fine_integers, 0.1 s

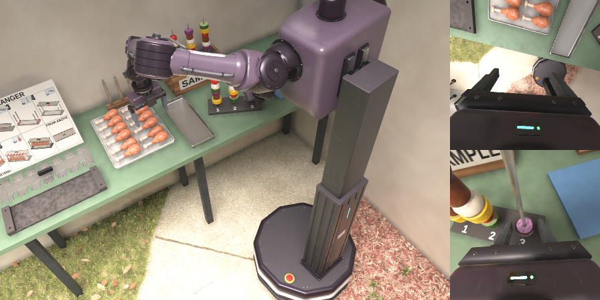R 486 -79 57, 67 -22 -71, -31 -95 0, 54. L 452 430 293, 0 0 -100, 0 -100 0, 110. Base. Camera -533 803 1245, 54 -37 -76, -63 -77 -7
48573,-7877,5719,27602,-4387,11385,5395,45181,43036,29285,31395,-3,-33,11000,0,0,0

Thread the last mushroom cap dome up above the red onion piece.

48214,-7758,5837,27617,-4389,11364,5395,45181,43046,29279,31403,-2,-32,11000,0,-2,-3
